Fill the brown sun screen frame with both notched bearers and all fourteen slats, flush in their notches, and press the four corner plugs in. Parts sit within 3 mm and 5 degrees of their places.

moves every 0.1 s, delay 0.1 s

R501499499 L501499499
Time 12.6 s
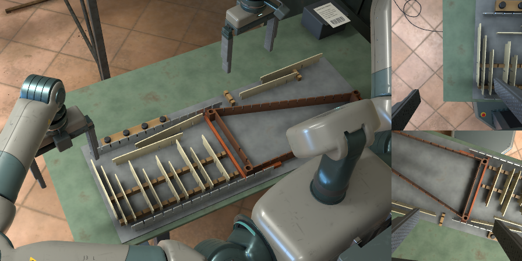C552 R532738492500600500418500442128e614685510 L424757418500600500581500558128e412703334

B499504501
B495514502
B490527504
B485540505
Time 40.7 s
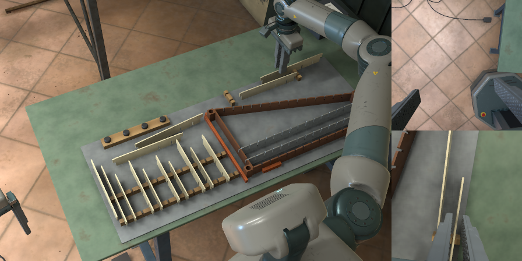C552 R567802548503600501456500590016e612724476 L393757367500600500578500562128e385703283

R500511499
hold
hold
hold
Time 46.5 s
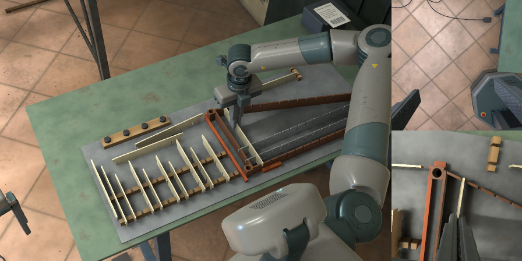C552 R528805491500600500590500544002e609714476 L393757367500600500578500562128e385703283

R500506500
hold
hold
hold
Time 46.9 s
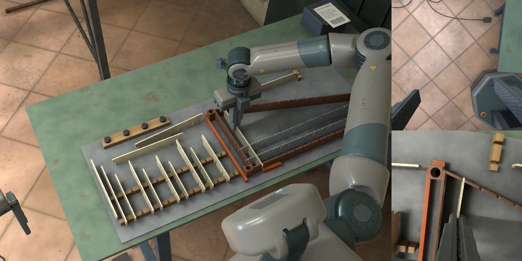C552 R528808491500600500590500544002e609718476 L393757367500600500578500562128e385703283

R500500499500500500514
hold
hold
hold
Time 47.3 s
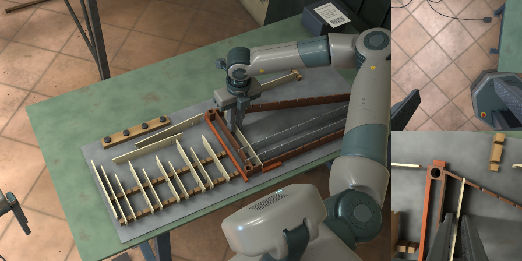C552 R528808490500600500590500544016e609718477 L393757367500600500578500562128e385703283

R501497499
R501487499
R500477499500499500500
R494468498500494500500
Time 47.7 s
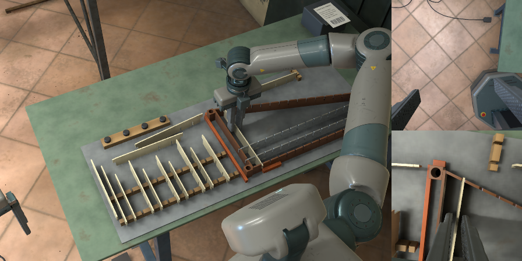C552 R528806490500600500590500544016e609717476 L393757367500600500578500562128e385703283

R487466497500489500500
R479471496500483500500
R473479495500479500500
R470487495500476500500
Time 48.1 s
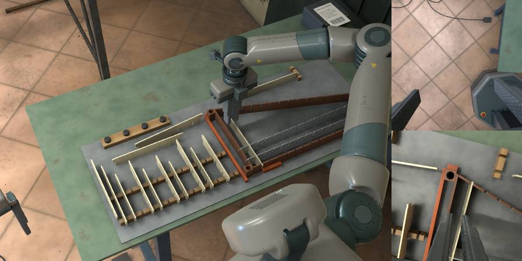C552 R524798490500600500585500552016e607714476 L393757367500600500578500562128e385703283

R469492494500475500500e469493506
R470495495500475500500e469493505
R470497494500475500500
R470498494500475501500
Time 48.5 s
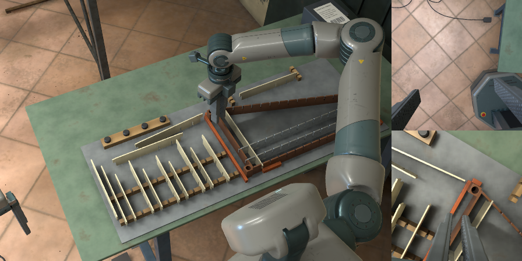C552 R515794488500600500568500573016e598711478 L393757367500600500578500562128e385703283

R470498494500475501500
R470499494500475501500
R471499495500475500500
R471499494500475500500
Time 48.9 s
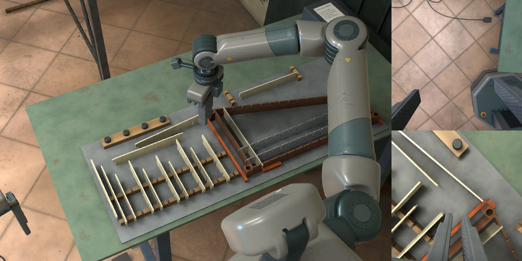C552 R505794487500600500546500589016e589711479 L392757367500600500578500562128e385703283

R471499495500475500500
R471499495500475501500
R471499495500475501500
R471499494500475501500
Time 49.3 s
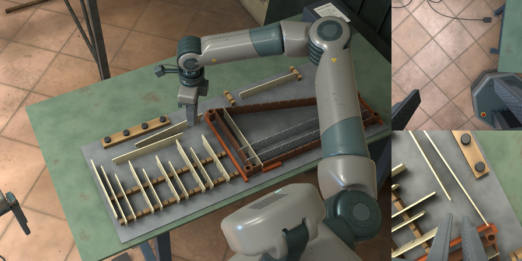C552 R496794485500600499520500598016e579711480 L392757367500600500578500562128e385703283

R471499494501475501500e469501499
R470500494501475501500
R470500495500475500500
R470502494500475500500
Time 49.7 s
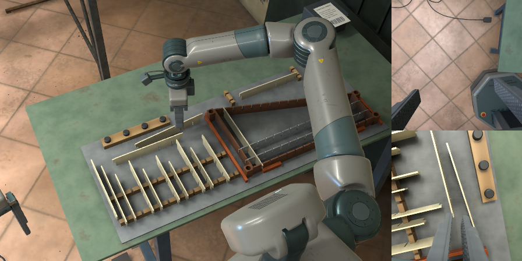C552 R486794483500600500492500600016e570712479 L392757367500600500578500562128e385703283

R470503495500475500500
R471506495500476501500
R473509495500478501500
R478514496500482501500
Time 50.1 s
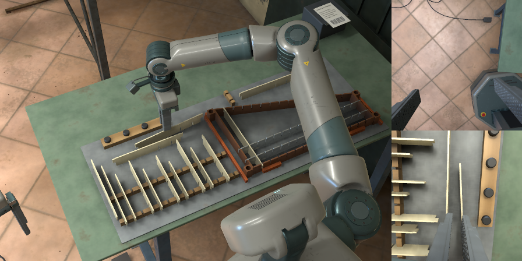C552 R475795482500600499463501593016e561714479 L392757367500600500578500562128e385703283

R483517497500486500500
R490514498500491500500
hold
hold
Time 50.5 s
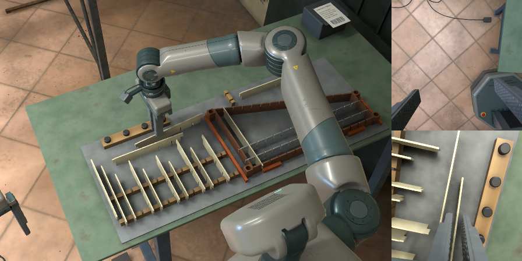C552 R470800481500600499449501586016e554718478 L392757367500600500578500562128e385703283

hold
R502500499
hold
hold
R502503500
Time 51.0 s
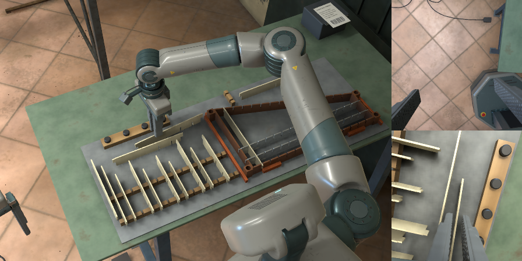C552 R469801481500600499448501586016e554718478 L392757367500600500578500562128e385703283

R502508500
R503514500
R502518500
R502516500
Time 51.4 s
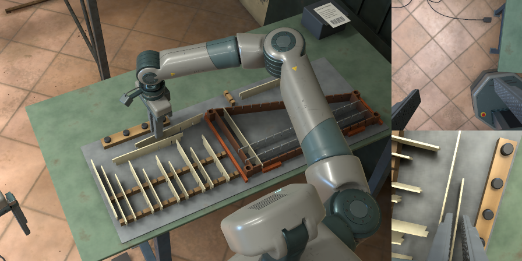C552 R470803481500600499449501586016e554719478 L392757367500600500578500562128e385703283

R501512500501500501500
hold
hold
hold
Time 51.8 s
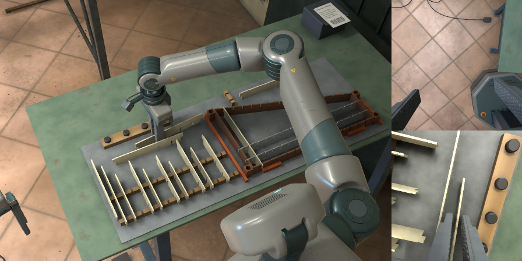C552 R470807481500600500449500586016e554722479 L392757367500600500578500562128e385703283

R501499499500500500484
hold
hold
R501499500
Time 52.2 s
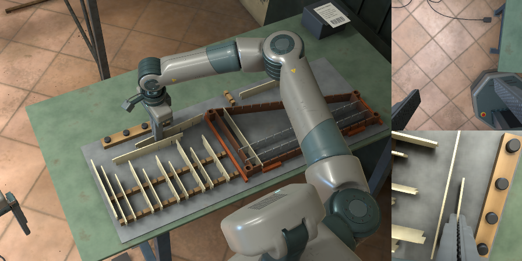C552 R470808481500600500449500586002e554722479 L392757367500600500578500562128e385703283

R501498500
R501492500e497493498
R501483500e498490498
R501469499e500483497
